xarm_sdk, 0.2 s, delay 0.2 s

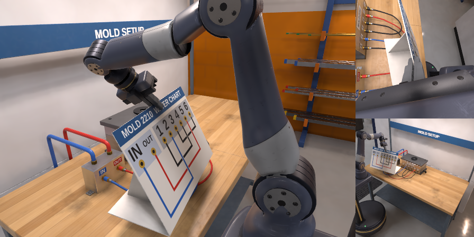R 452 -98 339, -27 -63 -73, -88 -14 45, 2. Base. Camera 30 456 588, 49 -78 -39, -85 -53 -3
arm.set_servo_cartesian([452.3, -98.3, 338.6, 148.2, -30.9, -63.2])
arm.set_gripper_position(13)
base.move(0.0, 0.0, 0.0)

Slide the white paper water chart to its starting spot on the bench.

arm.set_servo_cartesian([461.4, -172.8, 324.9, 151.8, -31.7, -66.7])
arm.set_gripper_position(0)
base.move(0.0, -0.2, 0.0)
